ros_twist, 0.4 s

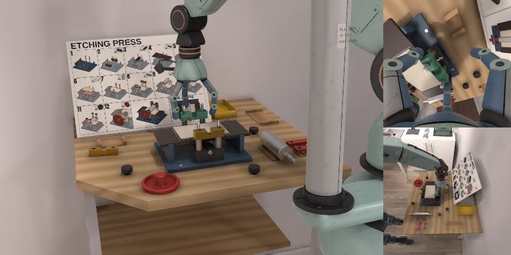R 526 234 95, 0 0 -100, 47 -88 0, 102, tips 0 -59 147, 51 29 147, -52 30 146. Base. Camera -558 561 482, 89 -27 -36, -30 -95 -2

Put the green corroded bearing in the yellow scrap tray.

twist: {linear: {x: 0.000, y: 0.000, z: 0.000}, angular: {x: 0.00, y: 0.00, z: 0.00}}
gripper: {position: 0.076}
thumb: {thumb_x: 0.000, thumb_y: 0.010, thumb_z: 0.000}
index: {index_x: -0.036, index_y: -0.022, index_z: 0.001}
middle: {middle_x: 0.037, middle_y: -0.024, middle_z: 0.000}
cmd_vel: {linear: {x: 0.000, y: 0.000}, angular: {z: 0.000}}
